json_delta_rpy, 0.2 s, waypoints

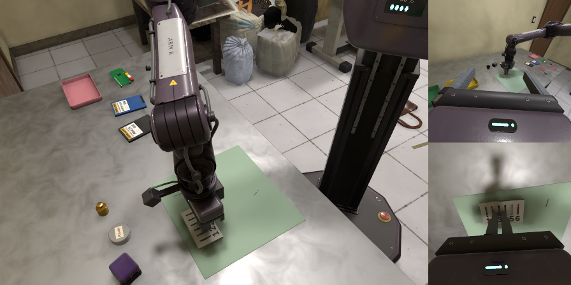R 502 -301 23, -1 0 -100, -64 -77 0, 8. L 483 98 323, 25 -95 -18, -96 -26 2, 110. Camera 815 -111 624, -64 -31 -71, -39 92 -5

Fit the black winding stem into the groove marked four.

{"right": {"position": {"x": -1.8, "y": -0.7, "z": 6.0}, "grip": 0.08}, "left": {"position": {"x": 0.1, "y": -0.5, "z": 0.0}, "rotation": {"roll": 0.0, "pitch": -0.1, "yaw": 0.0}}}
